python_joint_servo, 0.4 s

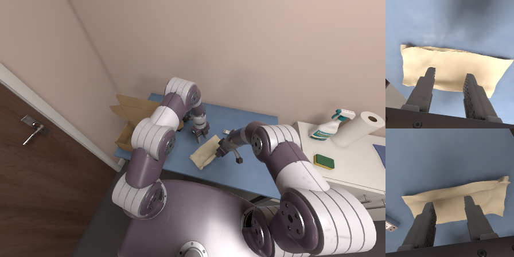R joints -18 7 84 63 24 18 -59, 402 -51 904, 12 17 -98, -81 58 0, 43. L joints -11 51 19 85 20 32 -132, 460 73 904, -11 -16 -98, 81 -58 0, 43. Torso joints 805. Base. Camera 11 17 1670, 55 14 -82, 24 -97 0
right.servo_j([-0.308, 0.121, 1.461, 1.095, 0.418, 0.322, -1.031])
right.gripper.move(0.043)
left.servo_j([-0.188, 0.882, 0.328, 1.485, 0.341, 0.552, -2.303])
left.gripper.move(0.043)
torso.move(0.805)
base.move(0.000, 0.000, 0.000)

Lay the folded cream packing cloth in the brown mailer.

right.servo_j([-0.339, 0.300, 1.530, 0.889, 0.638, 0.260, -1.232])
left.servo_j([-0.189, 1.064, 0.270, 1.402, 0.453, 0.550, -2.391])
torso.move(0.811)
